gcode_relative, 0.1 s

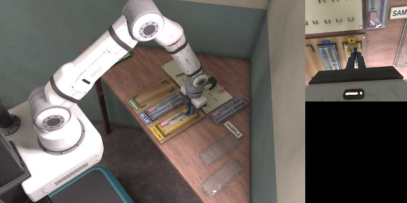R 561 -134 53, 0 0 -100, -3 -100 0, 9. Base. Camera -39 -668 1151, 36 49 -80, 80 -60 0

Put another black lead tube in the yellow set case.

G91 G1 X0.0 Y0.0 Z0.0 A0.0 B0.0 C0.0 S6.0
